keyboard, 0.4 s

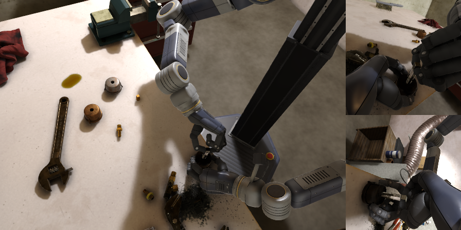R 156 688 288, 0 70 -71, 100 -4 -4, 2, tips 17 34 107, 18 56 108, 7 44 67, -10 41 59, -22 40 54. L 153 748 292, -17 62 77, 98 0 21, 45, tips 16 -15 125, 24 -75 125, 7 -77 125, -10 -43 56, -22 -42 51. Camera 773, 7 86 51, 100 -8 0

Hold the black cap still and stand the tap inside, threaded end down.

R> z12 thumb -1 -10 0 index -2 10 0 ring 0 0 1 little 0 0 1 L> x15
